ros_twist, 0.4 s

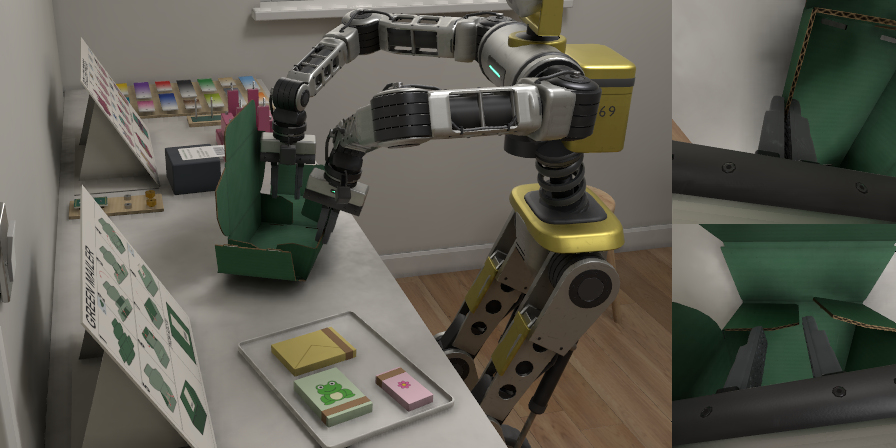R 492 -137 79, 6 0 -100, -100 6 -6, 35. L 429 32 58, 25 -7 -97, 93 -27 26, 3. Base. Camera 553 1552 792, -9 -90 -42, -100 9 1

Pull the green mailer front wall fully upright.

right_twist: {linear: {x: 0.000, y: 0.000, z: 0.000}, angular: {x: 0.00, y: 0.00, z: 0.00}}
right_gripper: {position: 0.036}
left_twist: {linear: {x: 0.031, y: -0.009, z: 0.001}, angular: {x: 0.15, y: 0.55, z: -0.01}}
left_gripper: {position: 0.000}
cmd_vel: {linear: {x: 0.000, y: 0.000}, angular: {z: 0.000}}
